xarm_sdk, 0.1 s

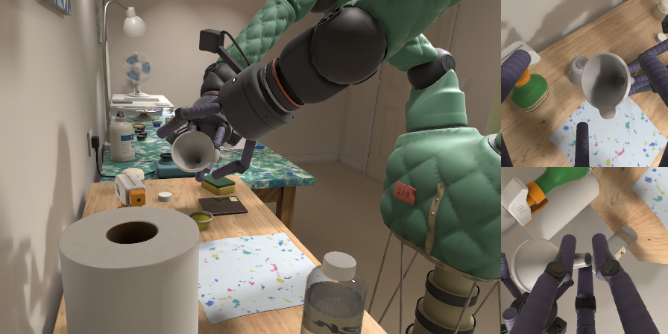R 708 40 196, 34 77 -54, -22 -50 -84, 19. L 733 113 259, 56 -62 -55, -33 -78 54, 102. Camera 821 607 372, -32 -90 -28, -94 32 5
right.set_servo_cartesian([708.0, 39.5, 196.0, -123.0, 0.0, -23.6])
right.set_gripper_position(158)
left.set_servo_cartesian([733.1, 112.6, 259.0, 135.6, -39.8, 9.3])
left.set_gripper_position(850)

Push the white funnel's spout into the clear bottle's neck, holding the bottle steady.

right.set_servo_cartesian([707.8, 39.6, 196.1, -123.0, 0.0, -23.6])
right.set_gripper_position(105)
left.set_servo_cartesian([747.8, 96.9, 245.2, 135.9, -40.2, 9.1])
